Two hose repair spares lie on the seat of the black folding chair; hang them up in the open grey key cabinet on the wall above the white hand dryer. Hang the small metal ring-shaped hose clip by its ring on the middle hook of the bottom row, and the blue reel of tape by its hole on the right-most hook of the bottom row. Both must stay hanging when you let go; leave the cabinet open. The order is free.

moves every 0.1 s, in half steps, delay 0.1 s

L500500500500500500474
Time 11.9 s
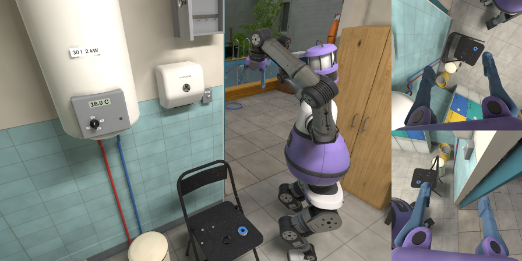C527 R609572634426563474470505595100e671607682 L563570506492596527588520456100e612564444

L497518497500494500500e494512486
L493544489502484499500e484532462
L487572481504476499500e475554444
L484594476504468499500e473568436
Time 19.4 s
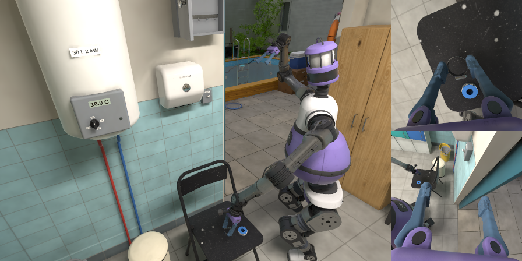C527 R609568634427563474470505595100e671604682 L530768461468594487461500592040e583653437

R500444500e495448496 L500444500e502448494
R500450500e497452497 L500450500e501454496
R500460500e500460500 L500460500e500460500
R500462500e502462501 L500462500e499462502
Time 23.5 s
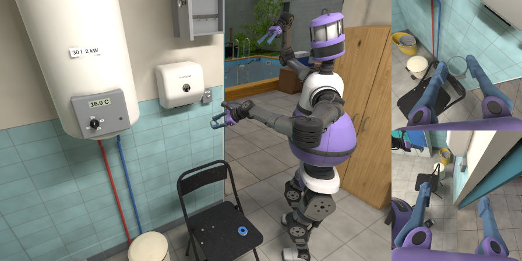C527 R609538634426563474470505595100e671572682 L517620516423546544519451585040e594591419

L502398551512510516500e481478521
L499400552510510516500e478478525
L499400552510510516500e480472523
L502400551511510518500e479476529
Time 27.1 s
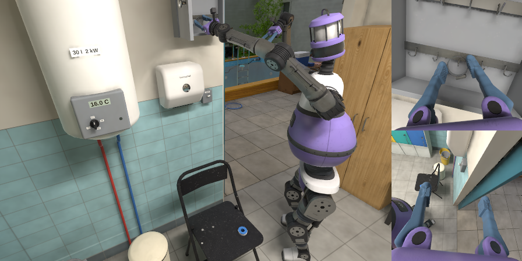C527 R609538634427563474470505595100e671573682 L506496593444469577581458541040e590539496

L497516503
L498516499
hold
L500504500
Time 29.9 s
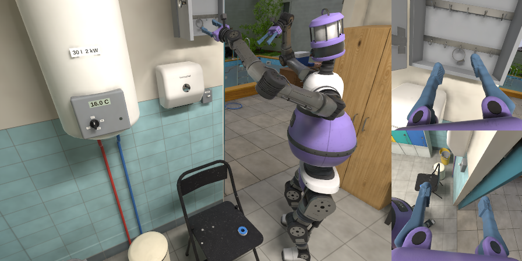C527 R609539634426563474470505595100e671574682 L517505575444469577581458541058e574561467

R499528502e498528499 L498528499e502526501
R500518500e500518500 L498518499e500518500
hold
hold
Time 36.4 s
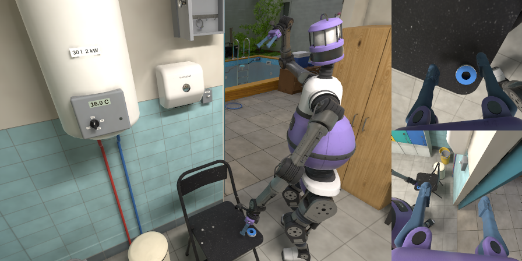C527 R609543634427563474470505595100e671578682 L559780473474596513544500590080e599655443

L546522493
L526530497e531528507
L503532503e515528525
L495526503e503522530
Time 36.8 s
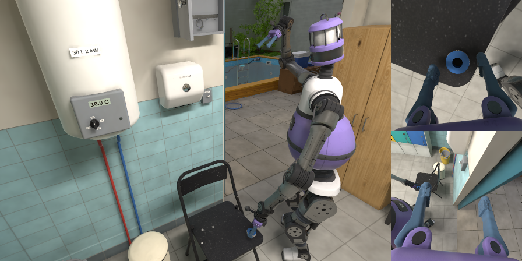C527 R609543634427563474470505595100e671578682 L568784472474596513544500590080e607659440

L495518503e497514524
L498510501e496506513
Le499502504
hold
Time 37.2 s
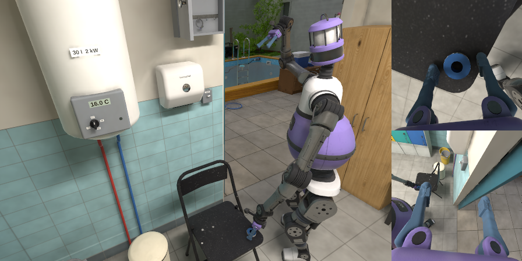C527 R609543634427563474470505595100e671578682 L567789472474596513544500590080e607662445

hold
L498500499500500500467
hold
hold
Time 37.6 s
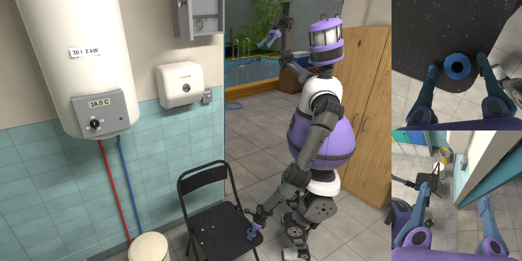C527 R609543634426563474470505595100e671578682 L567789472473596513544500590080e607662445

hold
hold
hold
L502496501
L502484499500500500493
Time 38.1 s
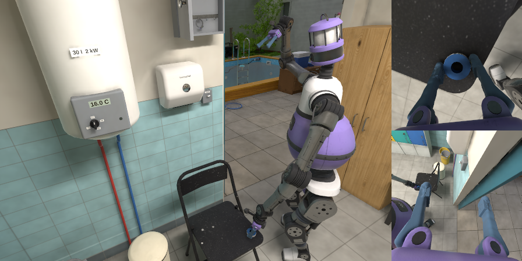C527 R609543634427563474470505595100e671578682 L567789472473596513544500590052e607662445

L505468497500498500504
L507452498
L505444497500500500500
L506448495
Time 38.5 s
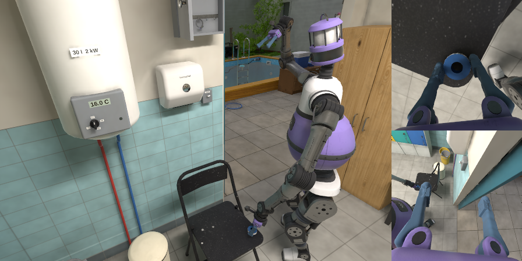C527 R609543634427563474470505595100e671578682 L568782472473596513544500590052e609658437

L505460497
L502478499
hold
L500500500
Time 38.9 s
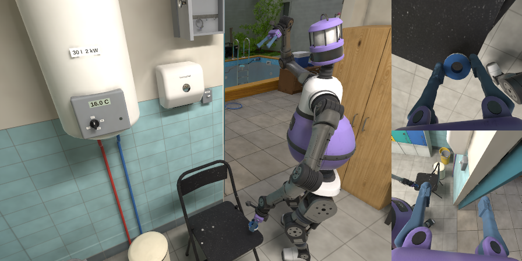C527 R609543634426563474470505595100e671578682 L569773471473596513544500590052e609653430

hold
L499496502
L495474511504498499500
L492448521509496498500
L487426530513494500500
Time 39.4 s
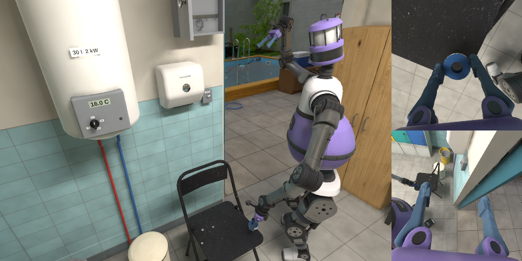C527 R609543634427563474470505595100e671578682 L568771472473595514543499590052e609651429

L485410537516494501500e493448462
L484402539516494501500e492444464
L484400539517492499500e495446467
L484402541519492499500e498450472
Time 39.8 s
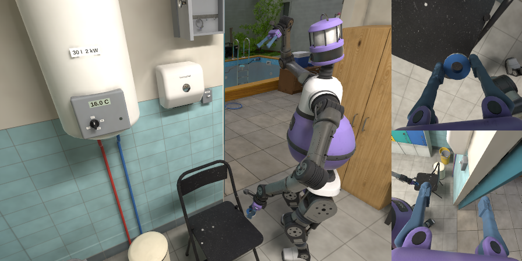C527 R609543634426563474470505595100e671578682 L565752480472593523539489591052e608640421

L484402539518494501500e499452475
L482402539516494501500
L482400540517492499500
L484400541517492499500
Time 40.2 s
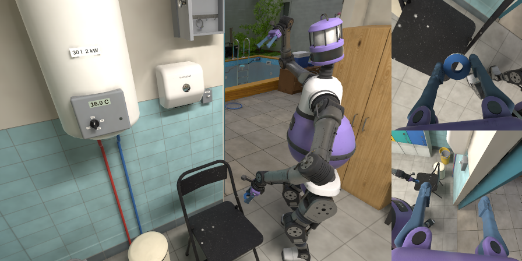C527 R609543634426563474470505595100e671578682 L561727490470589534533476591052e608627414

L484402539518492501500
L482402539518492501500
L482400539516494501500
L482400540516494501500
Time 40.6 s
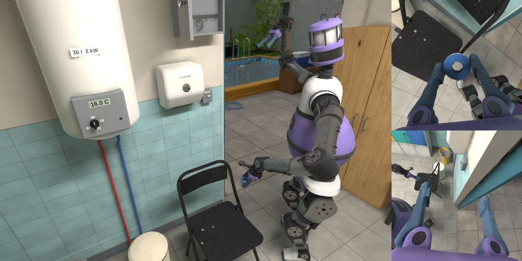C527 R609543634426563474470505595100e671578682 L558707497468584543528465589052e609622411

L484402539517492499500
L484402539517492499500
L482400539518492501500e494474498
L482402539518492501500
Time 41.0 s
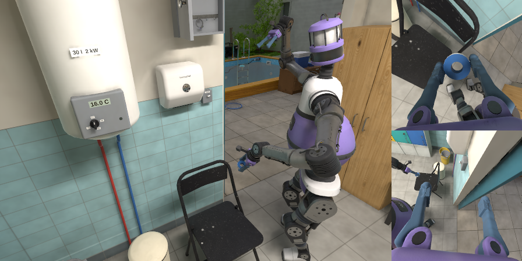C527 R609543634426563474470505595100e671578682 L555685506465579551523454586052e609616410

L484400541516494501500
L485400542517494499500
L486400540516492501500
L487402542516492501500
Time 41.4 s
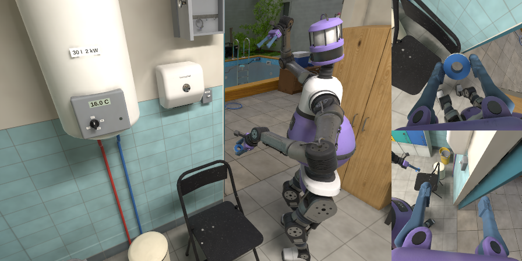C527 R609543634426563474470505595100e671578682 L551659516462570560517442579052e606613411

L489402543516494501500
L491400543516494501500
L491400543516492501500e466496521
L491400543516492501500
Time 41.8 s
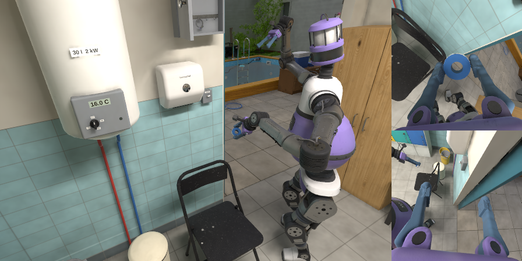C527 R609543634426563474470505595100e671578682 L549640524459564565514434574052e601613414

L493402544516494501500
L494402542516494501500
L493400544516492501500
L493400544516492501500
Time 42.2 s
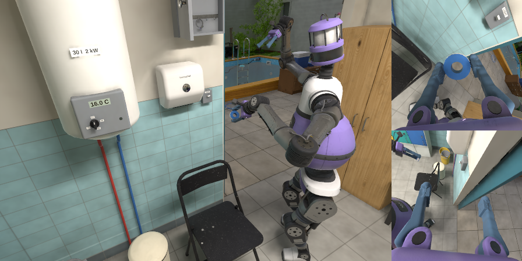C527 R609543634427563474470505595100e671578682 L547618534455555570510425565052e592612421

L493400544516492501500e454478549
L493402544516494501500
L494400542516494501500
L494402542516492501500
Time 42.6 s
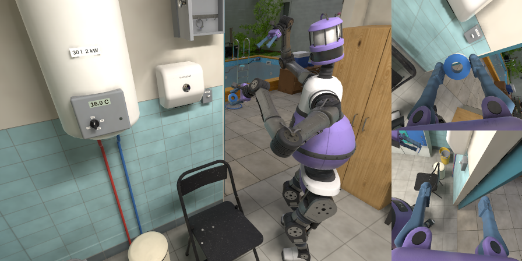C527 R609543634426563474470505595100e671578682 L546595544451546574507418556052e581608433

L493400544516492501500
L493400544516492501500
L494400542516492501500e473452561
L494400542516492503500e478450560
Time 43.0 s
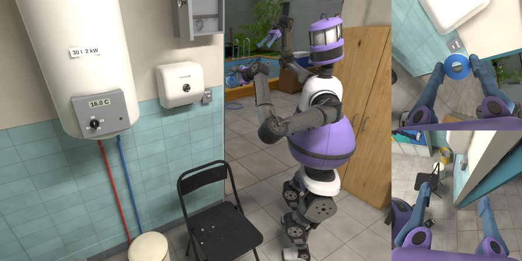C527 R609543634426563474470505595100e671578682 L545573553447537576504411546052e573601447

L494400542516494503500e482452559
L493400544516494501500e487446563
L493402546518492501500e492448562
L490404547518492501500
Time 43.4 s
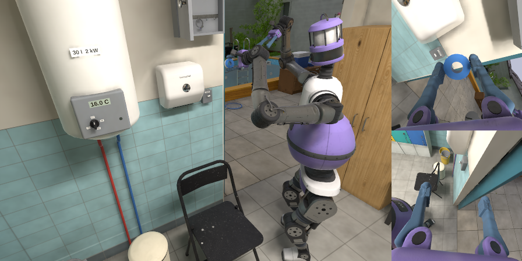C527 R609543634427563474470505595100e671578682 L543551563443528577502407536052e569589461

L488404547518492501500
L488404548518492501500
L485408552518490501500
L481410557520490502500
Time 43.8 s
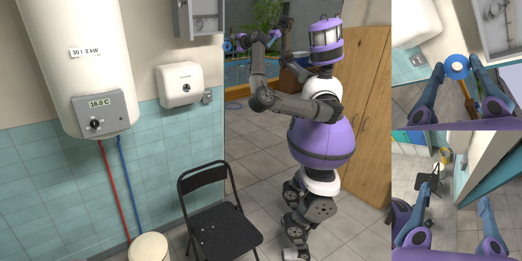C527 R609543634426563474470505595100e671578682 L540527575437516576500402521052e570574480

L478412558520492502500
L477416556520492502500
L479424550520490502500
L484440541516492503500
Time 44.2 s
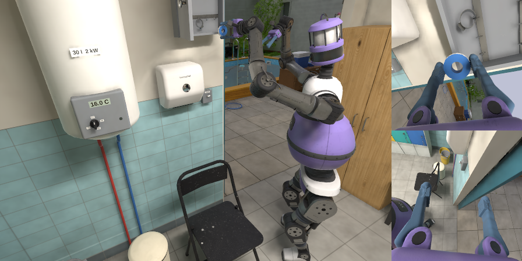C527 R609543634426563474470505595100e671578682 L536510586433507574499400509052e574566492

L489456530510496501500
L493476515506498502500
hold
hold
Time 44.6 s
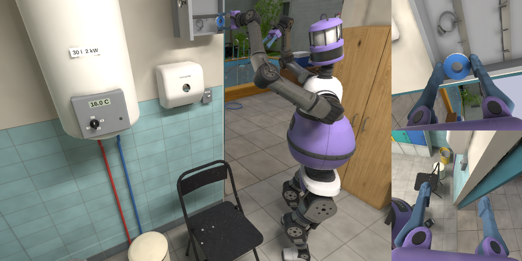C527 R609543634426563474470505595100e671578682 L534500593430500571500400500052e579560501

L499502498
L499498504
L494488521
L489478536
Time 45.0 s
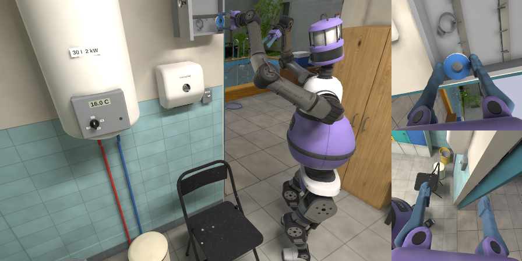C527 R609543634427563474470505595100e671578682 L533500593430500571500400500052e579560501

L489482536
L490490526
L489496517
L490498514
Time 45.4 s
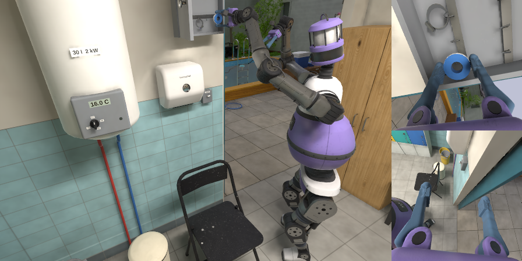C527 R609543634426563474470505595100e671578682 L531496601430500571500400501052e584556509

L493500517
L493500517
L493502517
L492502514
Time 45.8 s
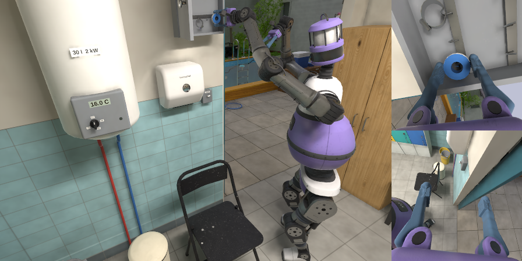C527 R609543634426563474470505595100e671578682 L529496604430500571500400500052e587555513

L495508509
L499514504
L498510499
hold
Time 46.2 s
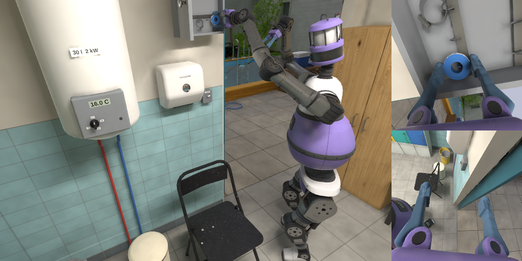C527 R609543634426563474470505595100e671578682 L528498606430500571500400500052e588555515

hold
hold
L500500500500500500516
hold
hold
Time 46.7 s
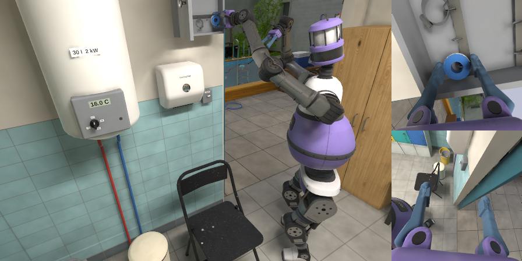C527 R609543634427563474470505595100e671578682 L528498606430500571500400500055e587555514

hold
L505500489
L515500469
L527502445
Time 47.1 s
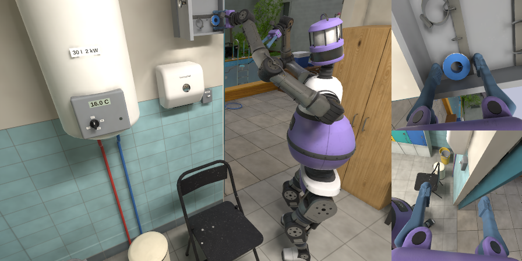C527 R609543634426563474470505595100e671578682 L529498605430500571500400500068e585557511

L540508429
L548514423
L551516428
L546514438
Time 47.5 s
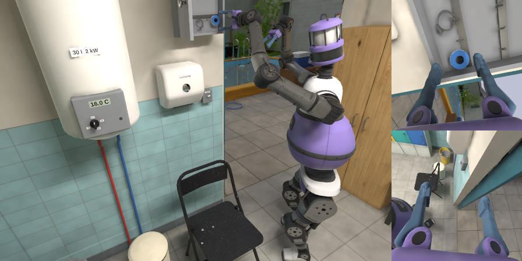C527 R609543634427563474470505595100e671578682 L537500591430499571501400500068e578561499

L535514452
L522510469
L510504488
hold
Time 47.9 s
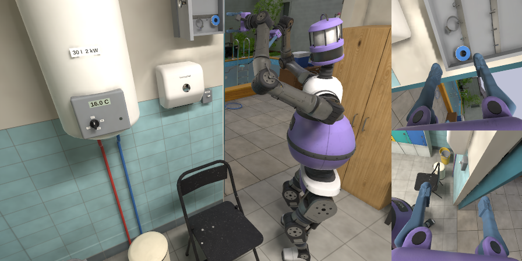C527 R609543634427563474470505595100e671578682 L545503580430499571501400500068e574564489

hold
hold
hold
hold
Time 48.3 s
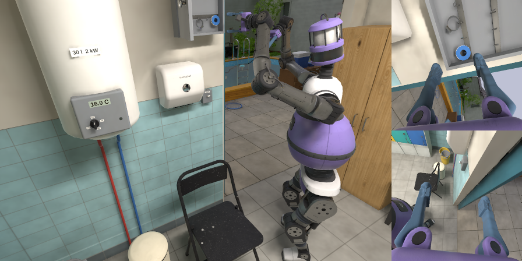C527 R609543634427563474470505595100e671578682 L545503580430500571500400500068e574564489

L500500500
hold
hold
hold
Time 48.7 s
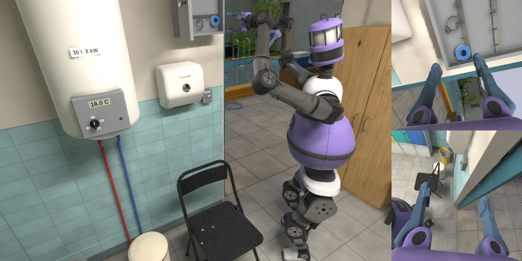C527 R609543634427563474470505595100e671578682 L545503580430500571500400500068e574564489

hold
hold
hold
hold
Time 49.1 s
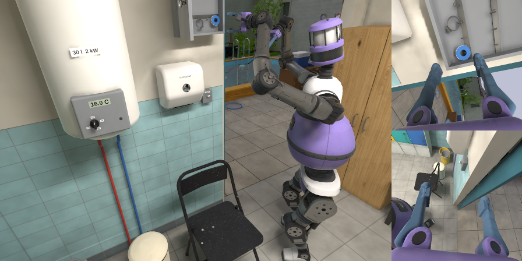C527 R609543634427563474470505595100e671578682 L545503580430500571500400500068e574564489

done
